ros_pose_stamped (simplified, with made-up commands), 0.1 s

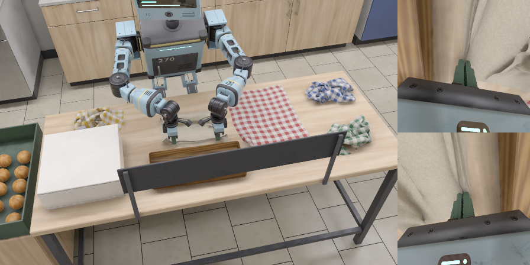R 622 -93 22, 1 1 -100, 100 -10 1, 2. L 644 125 21, 0 0 -100, -100 7 0, 2. Base. Camera 1912 -170 1386, -69 11 -71, 19 98 -3
right_pose: {position: {x: 0.6217, y: -0.0935, z: 0.0219}, orientation: {x: 0.741, y: 0.672, z: 0.005, w: 0.000}}
right_gripper: {position: 0.0019}
left_pose: {position: {x: 0.6440, y: 0.1248, z: 0.0212}, orientation: {x: 0.681, y: -0.732, z: 0.001, w: 0.001}}
left_gripper: {position: 0.0021}
base: {forward: 0.0000, left: 0.0000, turn_left: 0.000}

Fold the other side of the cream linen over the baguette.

right_pose: {position: {x: 0.6162, y: -0.0937, z: 0.0420}, orientation: {x: 0.736, y: 0.677, z: 0.005, w: 0.000}}
right_gripper: {position: 0.0000}
left_pose: {position: {x: 0.6374, y: 0.1252, z: 0.0420}, orientation: {x: 0.681, y: -0.732, z: 0.001, w: 0.001}}
left_gripper: {position: 0.0000}
base: {forward: 0.0001, left: 0.0000, turn_left: 0.000}
